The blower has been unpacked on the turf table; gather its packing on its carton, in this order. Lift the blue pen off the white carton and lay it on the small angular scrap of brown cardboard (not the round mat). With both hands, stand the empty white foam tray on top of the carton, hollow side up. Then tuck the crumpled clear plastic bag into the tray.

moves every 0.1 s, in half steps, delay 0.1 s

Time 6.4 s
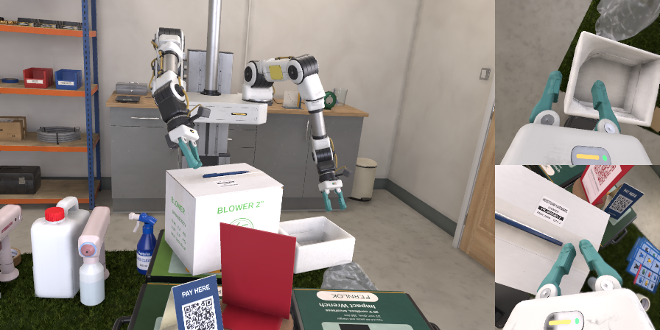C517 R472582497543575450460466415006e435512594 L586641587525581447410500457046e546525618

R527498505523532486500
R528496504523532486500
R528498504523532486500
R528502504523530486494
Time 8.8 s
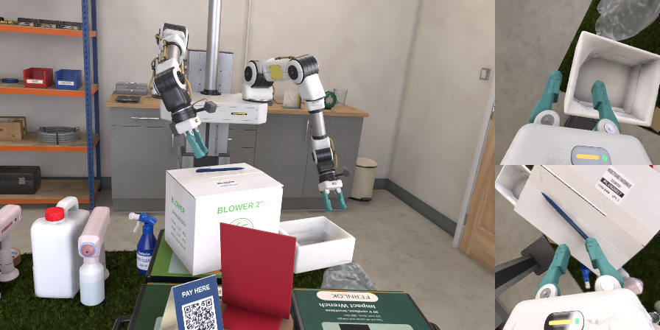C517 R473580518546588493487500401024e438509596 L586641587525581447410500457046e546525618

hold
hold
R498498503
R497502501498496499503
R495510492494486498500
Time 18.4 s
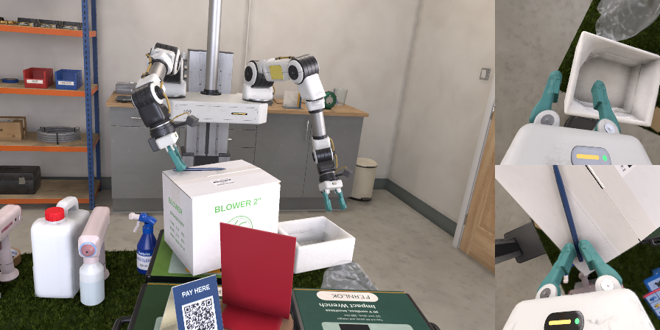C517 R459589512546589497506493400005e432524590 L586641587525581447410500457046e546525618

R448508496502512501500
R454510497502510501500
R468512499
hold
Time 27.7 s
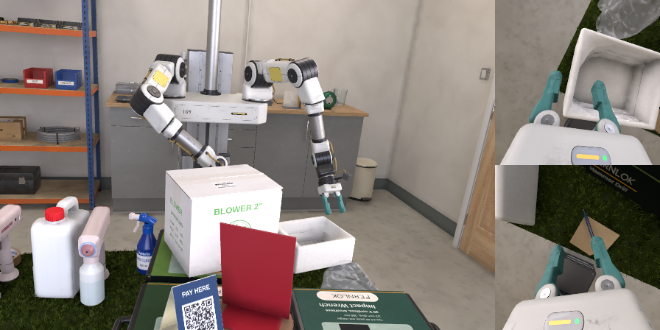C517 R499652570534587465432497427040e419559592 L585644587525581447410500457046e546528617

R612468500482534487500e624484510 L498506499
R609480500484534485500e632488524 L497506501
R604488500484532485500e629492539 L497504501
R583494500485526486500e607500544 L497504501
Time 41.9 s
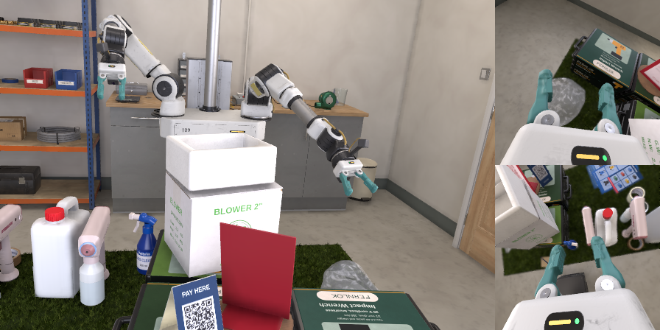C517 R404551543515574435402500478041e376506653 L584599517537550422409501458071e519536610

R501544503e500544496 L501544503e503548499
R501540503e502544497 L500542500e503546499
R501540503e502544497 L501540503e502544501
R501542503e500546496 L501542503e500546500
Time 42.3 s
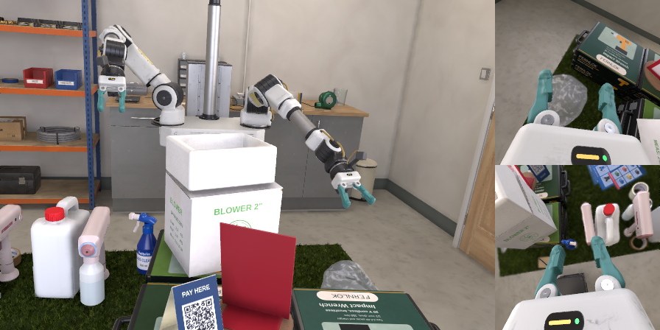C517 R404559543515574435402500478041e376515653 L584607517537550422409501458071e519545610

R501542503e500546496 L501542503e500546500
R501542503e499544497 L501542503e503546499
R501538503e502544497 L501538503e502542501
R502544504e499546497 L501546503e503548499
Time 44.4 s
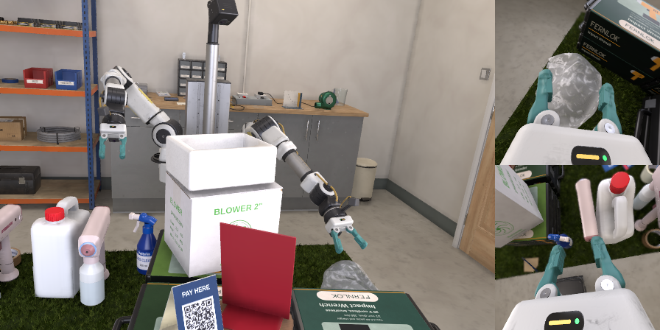C517 R404594543515574435402500478041e376552653 L584642517537550422409501458071e519580611

L504524498
L507552493
L512578489
L513584487
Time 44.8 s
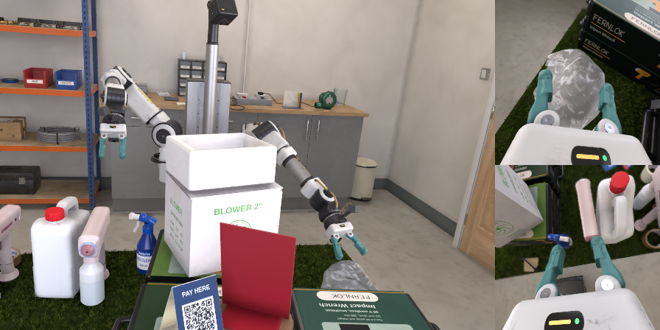C517 R404594543515574435402500478041e376552653 L584648515537550422409501458071e520584609

L511584486
L509576486499500502500
L507564488
L506550490499500502490
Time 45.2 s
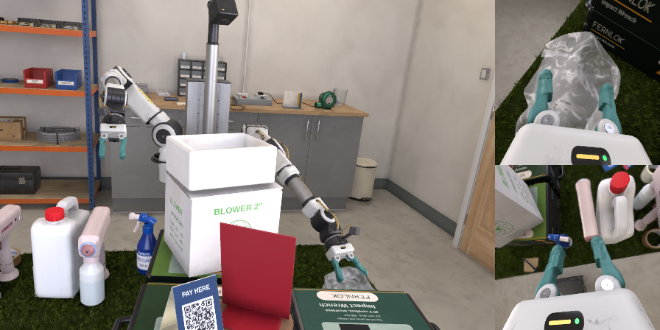C517 R404594543515574435402500478041e376552653 L587664512537550422409500458071e525600608

L503530495498500499490
L501514498498500499490
L499502502
L500500504500500500490
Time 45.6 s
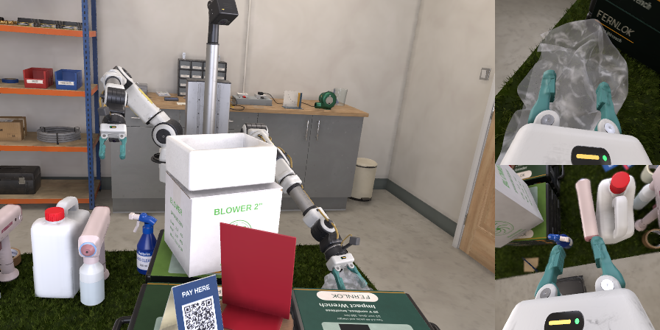C517 R404594543515574435402500478041e376552653 L587670511537550421409500458061e529608610

L500498504500500500460
L501498503500500500490
L501498503500500500490
L501498503500500500490
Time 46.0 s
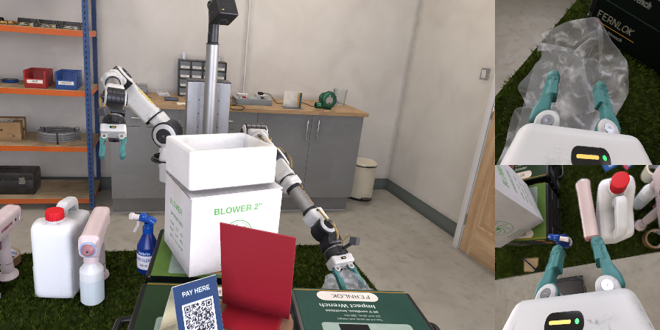C517 R404594543515574435402500478041e376552653 L587670511537550422409500458040e529608610

L499498502500500500490
L499498502500500500460
hold
hold
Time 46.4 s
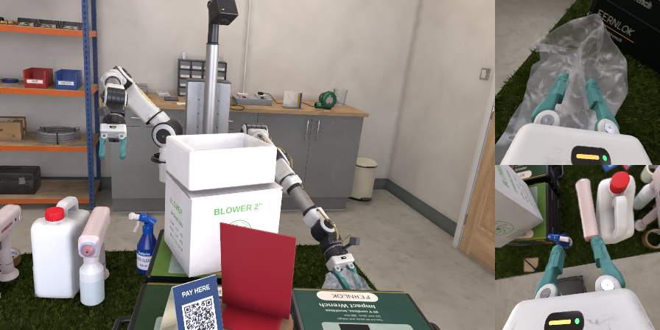C517 R404594543515574435402500478041e376552653 L587670511537550422409500458010e530608610

hold
hold
L496476510
L494452517
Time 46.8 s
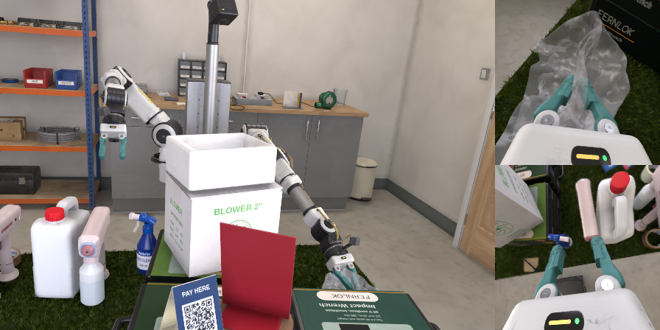C517 R404594543515574435402500478041e376552653 L587670511537550422409500458001e530608610

L488430526
L487424527
L489432524
L494450517
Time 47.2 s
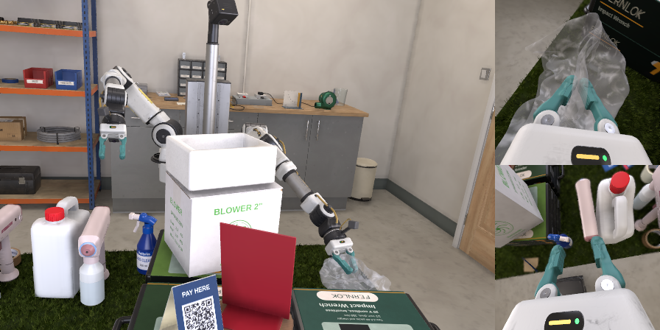C517 R404594543515574435402500478041e377552653 L585657515537550421409500458001e521596608

L496474510
hold
L499496502
hold
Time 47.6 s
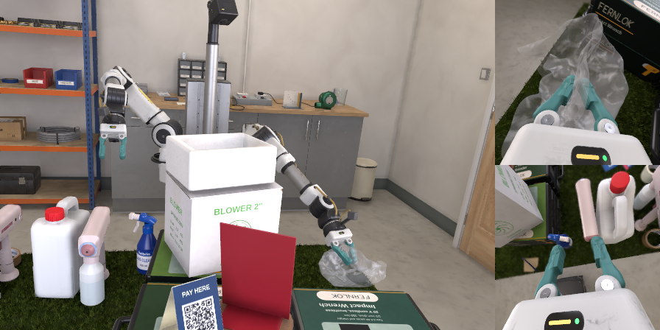C517 R404594543515574435402500478041e377552653 L584652516537550422409500458001e519589608

hold
R501496503
R501490503e500494496 L501492503e504492500
R501480503e500482496 L501480503e504480500
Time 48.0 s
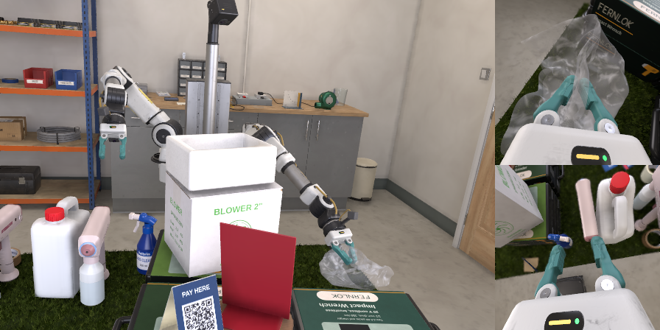C517 R404594543515574435402500478041e376552653 L584652517537550422409500458001e519589608

R501466503e500466496 L501466503e504466500
R501454503e500456496 L501454503e503458499
R501444503e502452497 L501444503e502448501
R501440503e502452497 L501440503e502446501
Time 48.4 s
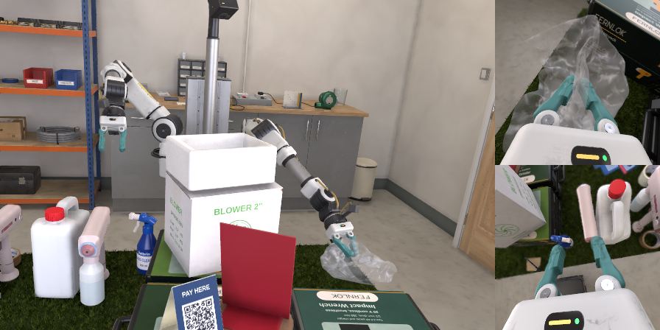C517 R404587543515574435402500478041e376546653 L585645517537550422409501458001e519583609

R501442503e501454498 L501442503e502448501
R501450503e500454496 L501450503e502456501
R501456503e500456496 L499456502e503458499
R501454503e500456496 L499456502e503458499
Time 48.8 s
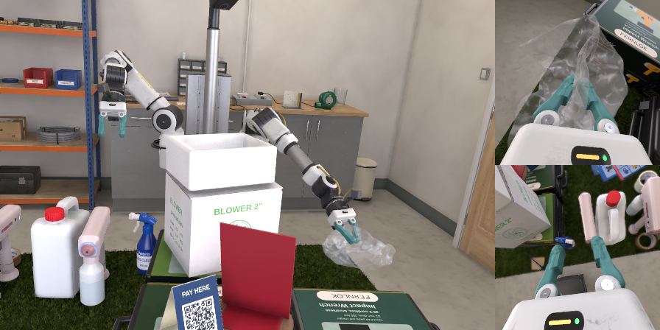C517 R404577543514574435402500478041e377537653 L585635517537550422409500458001e519573609

R501454503e500456496 L501454503e503458499
R501454503e500456496 L501454503e503458499
R501456503e500454496 L501456503e503460499
R501452503e500454496 L501452503e503456499
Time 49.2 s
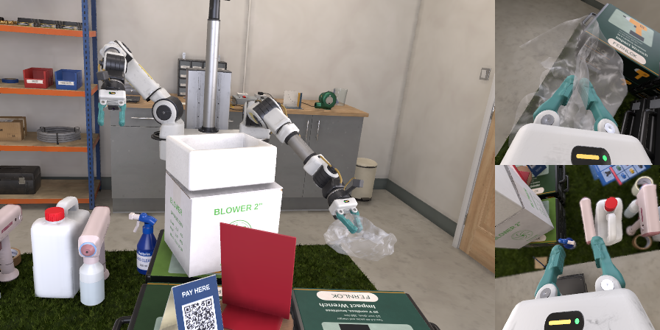C517 R404569543514574435402500478041e377528653 L584627517537550422409500458001e519564609

R501452503e500452496 L501452503e500456500
R501450503e500452496 L501450503e500454500
R501452503e500452496 L501452503e503456499
R501450503e500452496 L501450503e503454499
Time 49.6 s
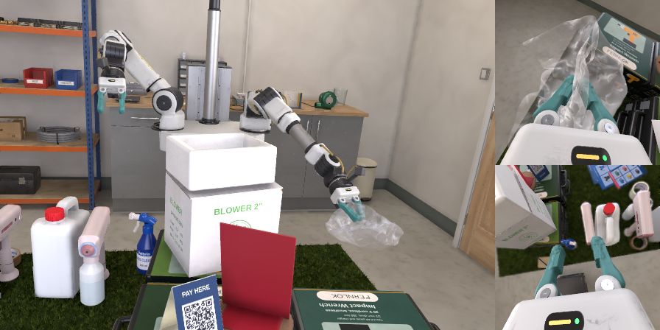C517 R404559543515574435402500478041e376519653 L585617517537550422409500458001e519555609

R501450503e502452497 L501452503e503454499
R501458503e500454496 L501458503e501460498
R501470503e500458496 L501470503e501470498
R502484504e500474496 L499484502
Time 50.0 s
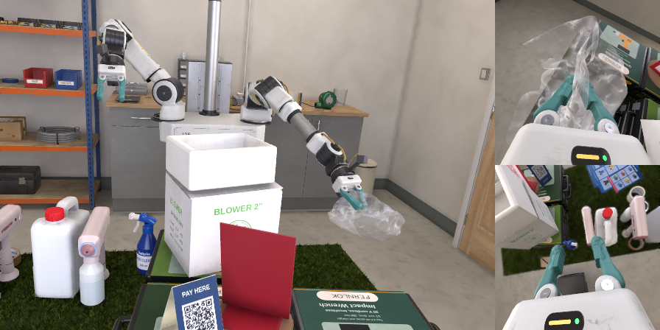C517 R404550543515574435402500478041e376510653 L585608517537550422409500458001e519546609

L499494502
hold
R501496503
hold
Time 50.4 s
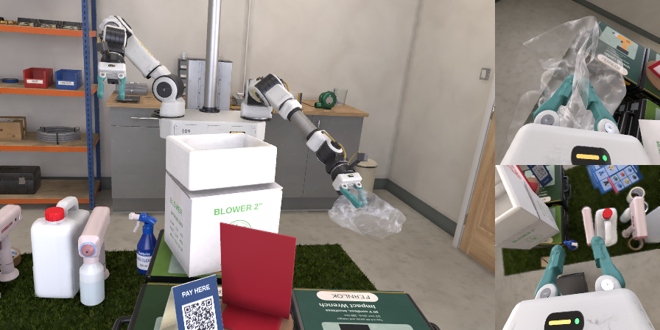C517 R404550543514574435402500478041e376507653 L584607516537550422409500458001e519544608

R501496503
hold
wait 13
L485472502
L466444502499502502500
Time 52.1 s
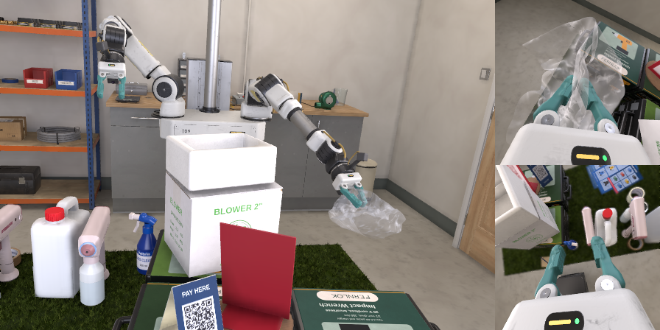C517 R404549543515574435402500478041e376507653 L584607517537550422409501458001e519544608

L446416499499504502500
L439406499502504501500
L436398497
L437400498502504501500
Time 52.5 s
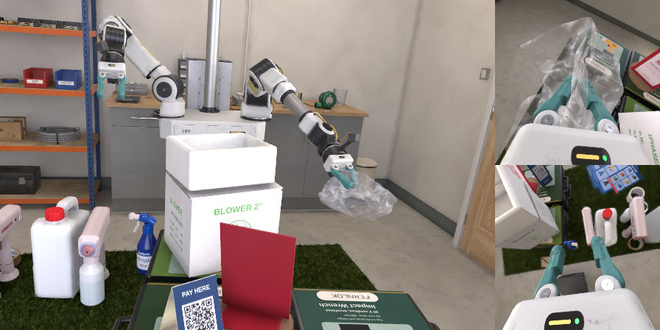C517 R404549543515574435402500478041e376507653 L574592516535550421408500460001e513532611

L447418497
L462438500502502501500
L468450501502502501500
L470454502e566454542
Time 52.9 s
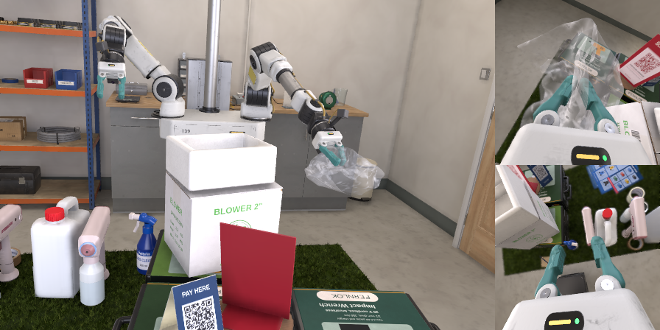C517 R404549543515574435402500478041e376507653 L565577515533551421408500461001e513518618

L460436500e584456551
L451410500498504499500
L440402502502506501500
L433402500502506501500
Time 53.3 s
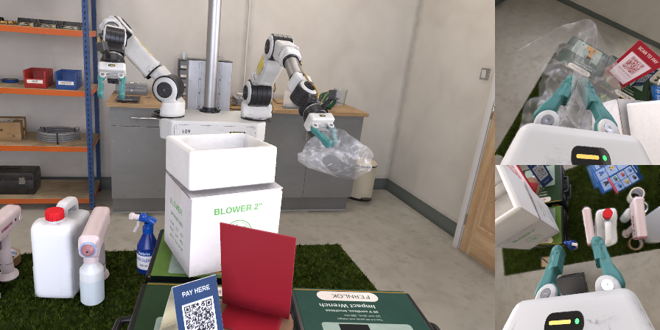C517 R405549543515574435402500478041e376507653 L556564515532551421407501462002e525509627

L428402497
L424408497503504502500
L418414495503506502500
L411422495502506501500
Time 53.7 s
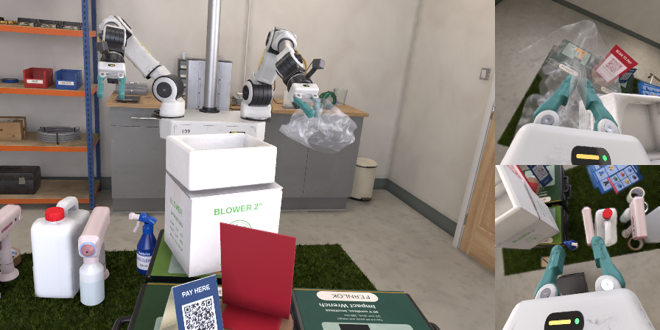C517 R404549543515574435402500478041e376507653 L544547514530552420407501465002e526505633

L402432495501506503500
L396444496501506503500
L390456494502506501500
L386468494500506500500
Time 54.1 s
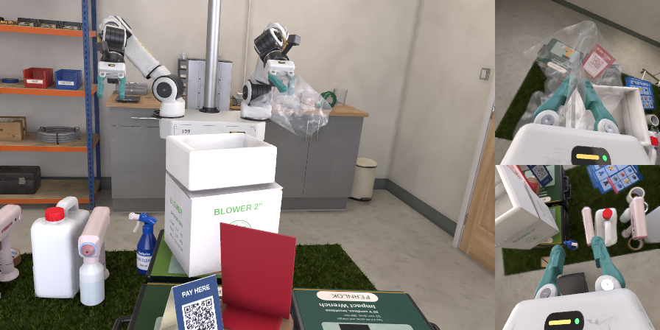C517 R404549543515574435402500478041e376507653 L522532513526554420405500469002e521504632

L384480493500506500500
L384490496502508501500
L384498496502508501500
L383504494502508501500
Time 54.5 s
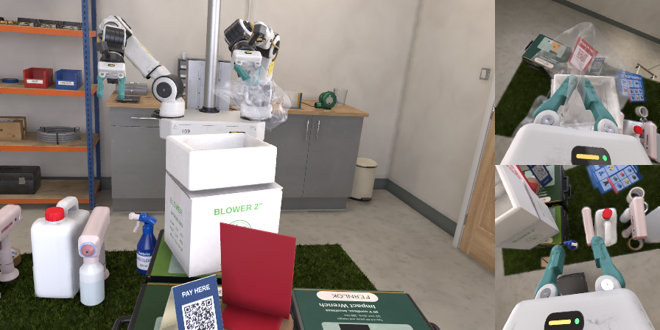C517 R404549543514574435402500478041e377507653 L499529511522555420404500473002e512506628

L402528495506506502500
L428558494511504505500
L463582495516502505500
L487594499517502506500
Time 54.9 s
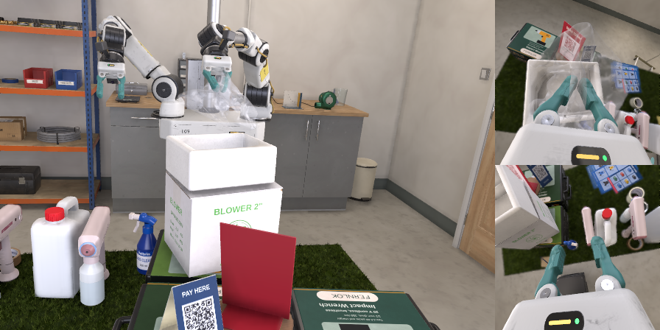C517 R404549543515574435402500478041e377507653 L481537509519560422403500476002e503513623

L500598500520502506500
L504596500520500506500
L509590494518500505500
L515586484514500504500
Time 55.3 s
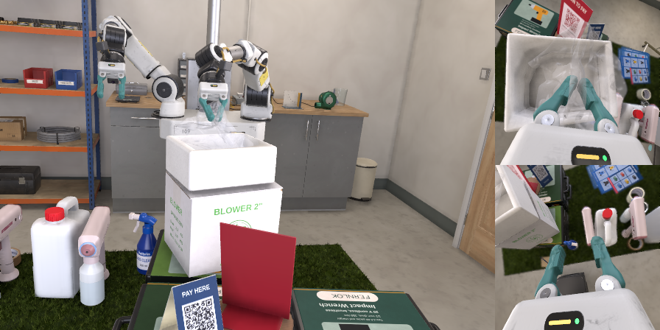C517 R404549543514574435402500478041e377507653 L481554508516569430403499477002e502520618

L519570477509500501500
L522554476503500499522
L517530485
L510512495
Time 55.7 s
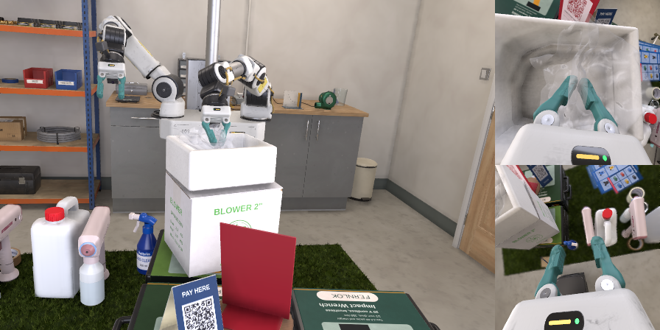C517 R404549542515574435402500478041e377507653 L484569503516574435403500477002e501531612

hold
hold
hold
hold
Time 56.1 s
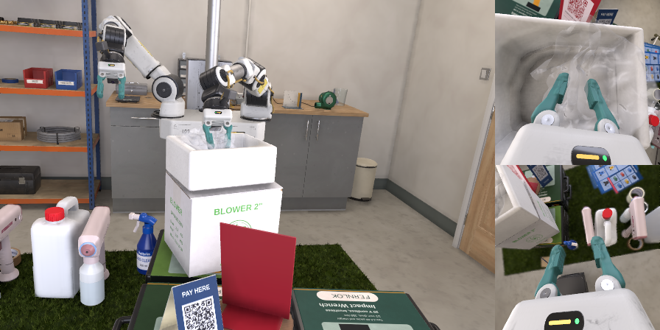C517 R404549543515574435402500478041e376507653 L485570503516574435403500477024e501532612

hold
L502494504
L499472509
L497446519
L490426541
